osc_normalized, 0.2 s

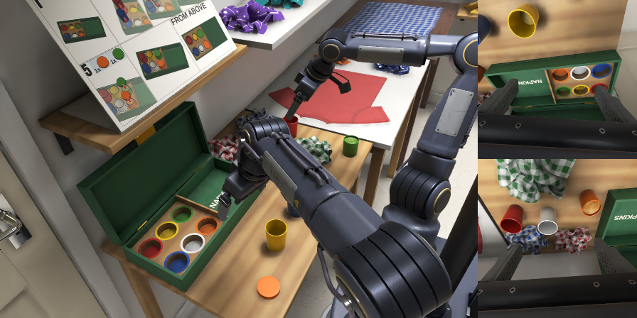R 443 -327 221, 43 0 -90, 1 100 0, 103. L 404 87 221, 35 -10 -93, 27 96 0, 110. Base. Camera 94 556 802, 42 -65 -64, -87 -49 -8

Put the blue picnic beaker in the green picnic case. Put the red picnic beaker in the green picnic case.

[0.071, -0.123, -0.114, -0.001, -0.015, -0.024, -0.76, -0.050, -0.201, -0.109, -0.019, -0.026, -0.124, -0.76, 0.000, 0.000, 0.000]
